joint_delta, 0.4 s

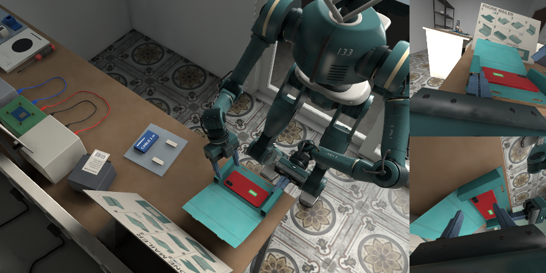R joints 40 7 -21 90 40 -107 -43, 521 -75 78, 11 38 -92, -97 24 -2, 68. L joints 57 27 -117 107 -39 -95 -63, 467 93 22, 100 -1 -6, 0 -100 1, 2. Torso joints 326. Base. Camera 1058 285 1193, -44 -37 -82, -63 78 -2

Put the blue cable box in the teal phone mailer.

R457613568555505533645500 L499501500501506504500498
